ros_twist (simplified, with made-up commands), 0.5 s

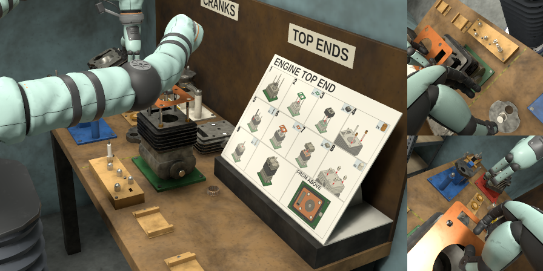R 552 140 999, 0 0 -100, 0 100 0, 11, tips 13 23 91, 14 54 92, 5 37 53. L 517 306 1032, -2 44 -90, 2 90 44, 48, tips 13 -9 105, 20 -70 105, 5 -70 105. Base. Camera 71 -991 1477, 42 79 -44, 89 -46 2

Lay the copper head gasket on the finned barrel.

right_twist: {linear: {x: 0.000, y: 0.008, z: 0.000}, angular: {x: 0.00, y: 0.00, z: 0.00}}
right_gripper: {position: 0.000}
right_thumb: {thumb_x: 0.000, thumb_y: 0.000, thumb_z: 0.000}
right_index: {index_x: 0.000, index_y: 0.000, index_z: 0.000}
right_middle: {middle_x: 0.000, middle_y: 0.000, middle_z: 0.000}
left_twist: {linear: {x: 0.000, y: 0.000, z: 0.000}, angular: {x: 0.00, y: 0.00, z: 0.00}}
left_gripper: {position: 0.048}
left_thumb: {thumb_x: 0.000, thumb_y: 0.000, thumb_z: 0.000}
left_index: {index_x: 0.000, index_y: 0.000, index_z: 0.000}
left_middle: {middle_x: 0.000, middle_y: 0.000, middle_z: 0.000}
cmd_vel: {linear: {x: 0.000, y: 0.000}, angular: {z: 0.000}}
